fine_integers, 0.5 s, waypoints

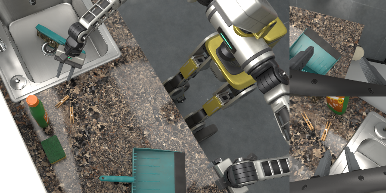R 700 -226 976, 51 29 -81, 71 -68 21, 32. L 415 430 1136, 0 0 -100, 0 100 0, 110. Camera 820 358 2260, -27 -26 -93, -87 49 12
69959,-22575,97564,-26654,-12429,-9546,3235,41501,42996,113593,28,-31414,9,11000

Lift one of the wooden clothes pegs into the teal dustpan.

74521,-15207,95944,-26853,-4657,-12494,2855,41504,42995,113588,29,-31413,11,11000
